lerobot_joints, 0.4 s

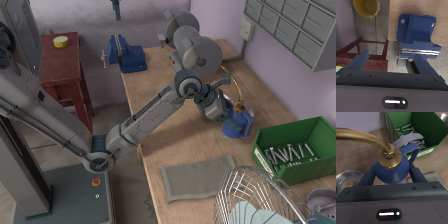R joints 30 9 101 -4 -82 14, 730 -339 133, 74 -21 -64, -28 -96 0, 75. L joints -23 143 123 125 -43 29, 451 379 216, 0 0 -100, 0 -100 0, 110. Torso joints 770. Camera 360 -856 714, 20 70 -68, 96 -26 1
{"right_j1.pos": 29.6, "right_j2.pos": 8.9, "right_j3.pos": 101.4, "right_j4.pos": -4.0, "right_j5.pos": -82.3, "right_j6.pos": 14.1, "right_grip.pos": 68, "left_j1.pos": -23.3, "left_j2.pos": 142.8, "left_j3.pos": 123.3, "left_j4.pos": 125.4, "left_j5.pos": -42.8, "left_j6.pos": 29.1, "left_grip.pos": 100, "t1.pos": 770.2}

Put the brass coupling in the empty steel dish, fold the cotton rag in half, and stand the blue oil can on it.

{"right_j1.pos": 16.6, "right_j2.pos": 27.0, "right_j3.pos": 115.3, "right_j4.pos": 10.5, "right_j5.pos": -83.0, "right_j6.pos": 23.7, "right_grip.pos": 59, "left_j1.pos": -23.3, "left_j2.pos": 142.8, "left_j3.pos": 123.4, "left_j4.pos": 125.3, "left_j5.pos": -42.8, "left_j6.pos": 29.2, "left_grip.pos": 100, "t1.pos": 770.3}
